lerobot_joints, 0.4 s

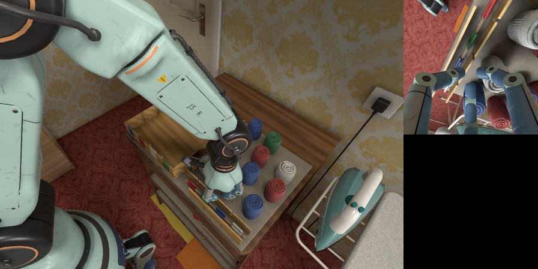R joints 13 14 126 4 32 -25, 354 -84 114, 0 0 -100, 99 16 0, 20, tips 0 -18 147, 16 9 147, -16 9 147. Torso joints 262. Base. Camera 169 -284 684, 35 54 -77, 83 -56 -1
{"j1.pos": 12.8, "j2.pos": 14.1, "j3.pos": 125.6, "j4.pos": 3.8, "j5.pos": 32.3, "j6.pos": -24.9, "grip.pos": 14, "thumb_x.pos": 0.0, "thumb_y.pos": -18.2, "thumb_z.pos": 146.6, "index_x.pos": 15.6, "index_y.pos": 9.0, "index_z.pos": 146.7, "middle_x.pos": -15.7, "middle_y.pos": 8.9, "middle_z.pos": 146.7, "t1.pos": 262.4, "forward.pos": 0.0, "left.pos": 0.0, "turn_left.pos": 0.0}

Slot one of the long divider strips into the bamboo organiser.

{"j1.pos": 12.6, "j2.pos": 19.2, "j3.pos": 126.3, "j4.pos": 4.5, "j5.pos": 26.3, "j6.pos": -25.6, "grip.pos": 14, "thumb_x.pos": 0.0, "thumb_y.pos": -18.3, "thumb_z.pos": 146.5, "index_x.pos": 15.7, "index_y.pos": 9.0, "index_z.pos": 146.1, "middle_x.pos": -15.7, "middle_y.pos": 8.9, "middle_z.pos": 146.1, "t1.pos": 262.4, "forward.pos": 0.0, "left.pos": 0.0, "turn_left.pos": 0.0}
